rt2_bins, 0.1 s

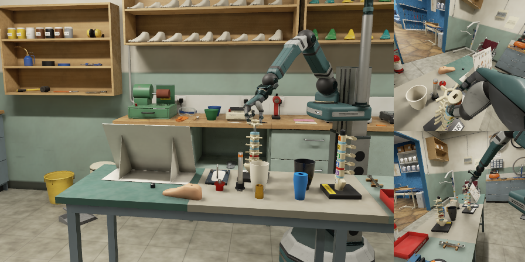R 592 404 276, -5 45 -89, 100 4 -4, 21, tips 16 21 124, 15 69 126, 7 44 66. Base. Camera 1043 2078 546, -11 -98 -18, -99 11 0

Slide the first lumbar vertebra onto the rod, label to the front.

0 128 128 124 135 129 123 239 128 128 128 128 128 128 128 128 128 128 128 128
